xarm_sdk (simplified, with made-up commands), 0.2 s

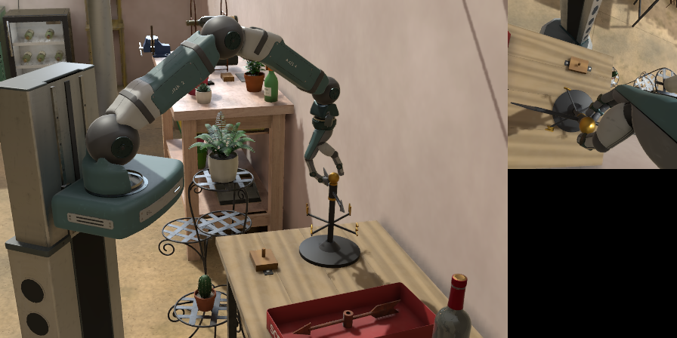R 451 459 241, 60 0 -80, -80 0 -60, 33, tips 15 23 124, 24 71 125, 7 71 125. Base. Camera 776 -1085 897, -31 87 -38, 94 34 0
arm.set_servo_cartesian([451.4, 459.4, 241.0, -142.8, 0.2, -89.8])
arm.set_gripper_position(291)
arm.move_thumb(14.9, 22.9, 124.4)
arm.move_index(23.8, 70.8, 125.2)
arm.move_middle(6.9, 70.9, 124.8)
base.move(0.0, 0.0, 0.0)

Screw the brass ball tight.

arm.set_servo_cartesian([452.6, 457.8, 240.8, -142.8, 0.2, -61.3])
arm.move_index(23.7, 70.2, 125.1)
arm.move_middle(6.5, 71.4, 124.8)
base.move(0.2, 0.0, 0.0)
